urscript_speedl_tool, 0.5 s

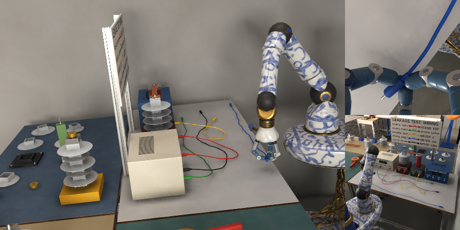R 320 746 1426, 0 100 0, 100 0 5, 7, tips 0 -15 132, 8 7 131, -6 8 130. Base. Camera 787, -3 34 94, 100 9 0

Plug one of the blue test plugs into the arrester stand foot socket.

speedl(in_tool([0.087, -0.088, -0.063, 0.05, -0.15, 0.55]), a=5)
rq_move(255)
set_thumb([0.000, 0.000, 0.000])
set_index([0.000, 0.000, 0.000])
set_middle([0.000, 0.000, 0.000])
set_base([0.000, 0.000, 0.000])
